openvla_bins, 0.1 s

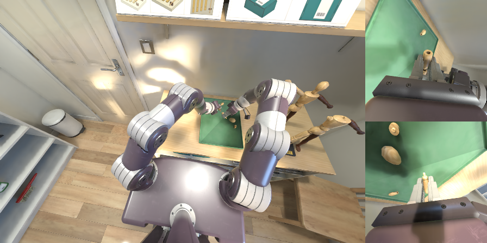R 296 -45 854, -36 41 84, -68 50 -54, 15. L 245 -97 849, 63 -10 77, 67 -43 -60, 19. Base. Camera 802, 0 -52 -86

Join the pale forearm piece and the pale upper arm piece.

126 127 128 127 129 128 0 128 128 128 128 128 128 1 128 128 128
